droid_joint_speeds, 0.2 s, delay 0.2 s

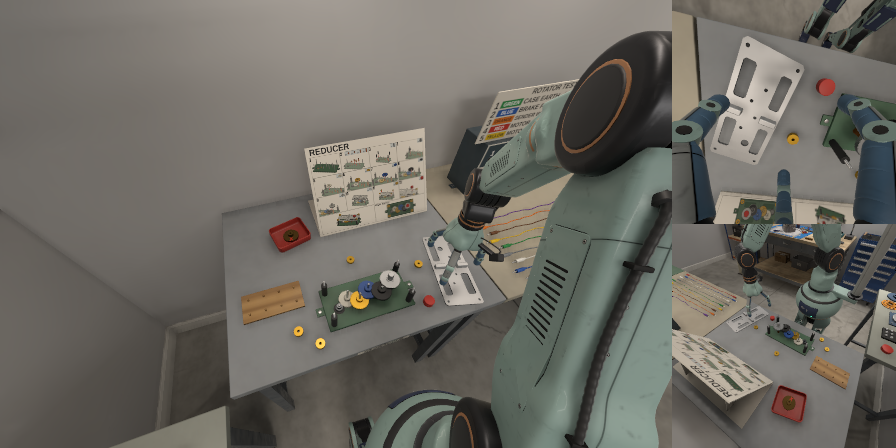R joints 25 25 116 1 39 -106, 377 -182 107, -7 1 -100, 18 98 0, 132, tips 0 -74 147, 64 37 147, -64 37 147. Torso joints 316. Base. Camera 46 197 715, 65 -11 -76, -17 -99 0

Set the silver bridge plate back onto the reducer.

[0.12, 0.24, -0.16, -0.02, -0.03, -0.81, 0.07, 0.000, 0.000, 0.000, 0.000, 0.000, 0.000, 0.000, 0.000, 0.000, 0.000, 0.000, 0.000, 0.00]
